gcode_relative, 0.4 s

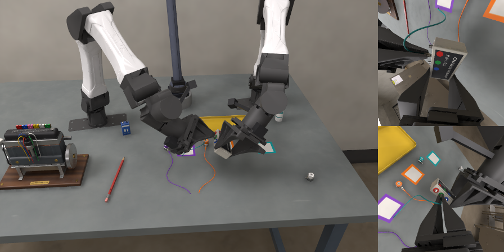R 354 26 116, 15 76 -63, 62 42 66, 5. L 401 51 93, 24 -65 -73, 16 76 -63, 43. Camera 1022 -174 656, -79 16 -59, 21 98 -1

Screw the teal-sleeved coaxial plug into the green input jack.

T1 G91 G1 X2.6 Y-0.4 Z-1.7 A1.4 B14.4 C-12.2 S20.3
T2 G91 G1 X0.0 Y0.0 Z0.0 A0.0 B0.0 C0.0 S33.5
